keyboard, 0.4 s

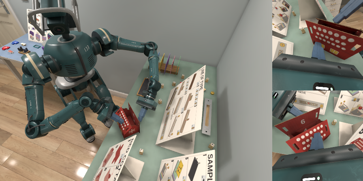R -84 677 412, 77 61 -21, -4 -28 -96, 0. L 16 707 443, -41 51 -76, -74 30 60, 0. Base. Camera 1551, -1 73 68, 100 1 0

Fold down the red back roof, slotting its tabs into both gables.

L> a11 r42 w10 i6 q2 l3
